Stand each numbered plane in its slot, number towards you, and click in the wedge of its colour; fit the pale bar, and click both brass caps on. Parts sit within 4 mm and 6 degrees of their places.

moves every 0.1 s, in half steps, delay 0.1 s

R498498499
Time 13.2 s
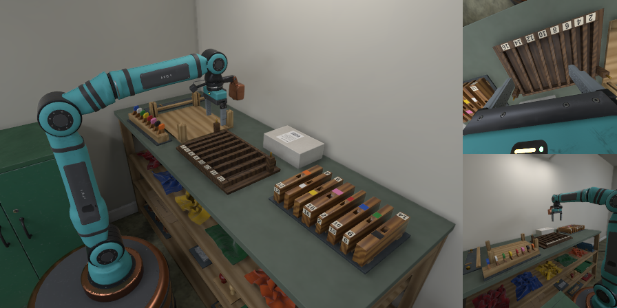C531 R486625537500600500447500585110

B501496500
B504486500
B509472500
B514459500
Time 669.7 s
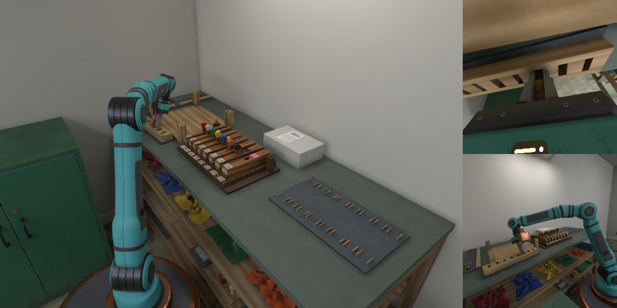C531 R400671622469592476562500422016

R502500501518500477506
R501498503527500468500
R502498501528498464500
R504498500528498464500
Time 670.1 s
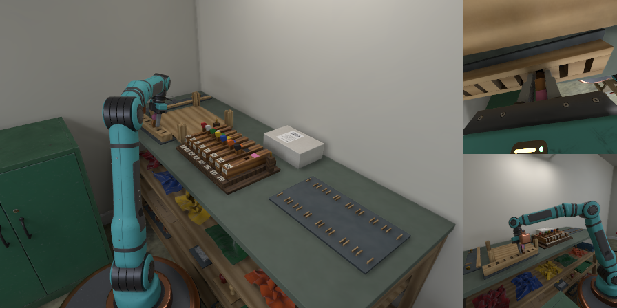C531 R400672622482597486562500422022

R504496500528500466500
R503496499521500476500
hold
hold
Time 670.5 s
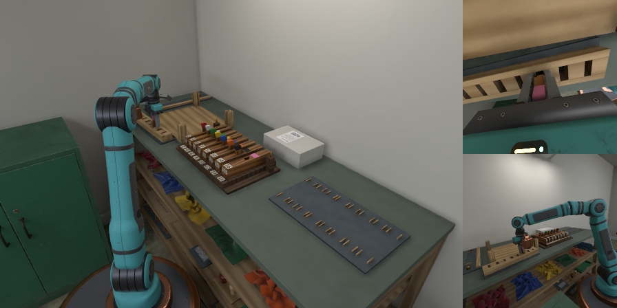C531 R400672623500600500562500422022

hold
hold
R503514499
R504528500
R504528500497500501500
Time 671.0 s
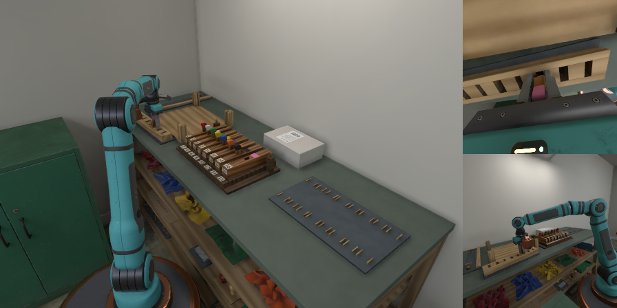C531 R401672623500600501562500422022

R504528502496500505479
R502528501495500507500
R502528501494500508500
R502528501492500508500
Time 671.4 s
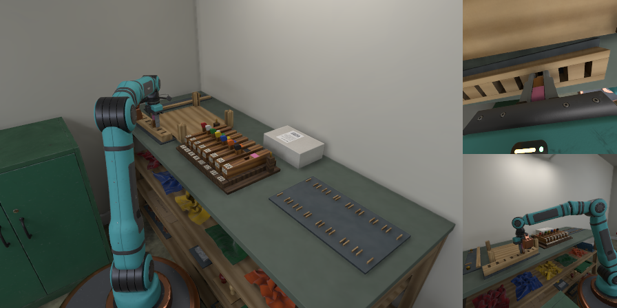C531 R401672623499600500562500422016

R502528501492500509500
R502528501492500509500
R502528501492500509500
R500528500492500509500
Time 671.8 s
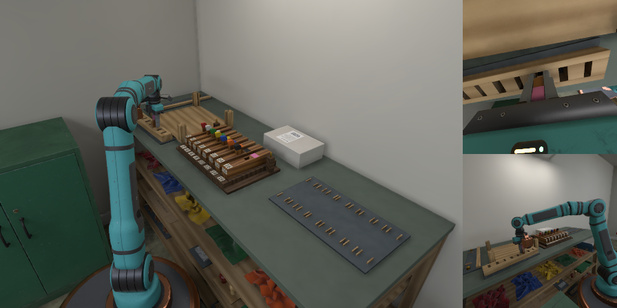C531 R401672623496600497562500422016

R500528500491500511500
R500528500491500511500
R500528500491500511500
R500528500492500509500
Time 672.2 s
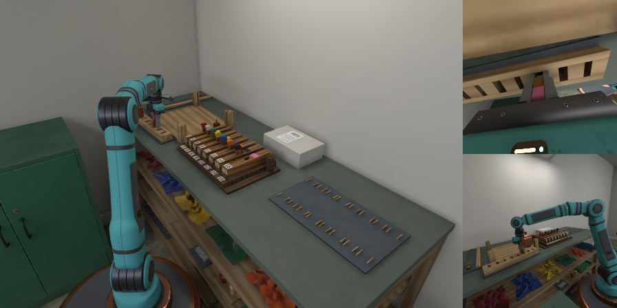C531 R401672623493600494562500422016

R500528500491500511500
R500528500491500511500
R500528500491500511500
R500528500492500509500
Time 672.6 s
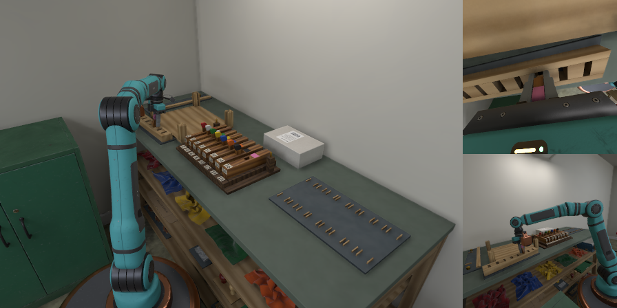C531 R401672623489599491562500422016

R500528500492500509500
R500526500491500511500
R498526499491500511500
R498526499491500511500
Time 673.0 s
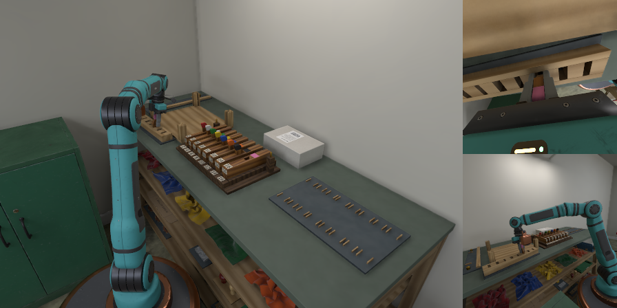C531 R401672623485598488562500422016

R498526499492500509500
R498526499492500509500
R498526499492500509500
R498526499492500509500
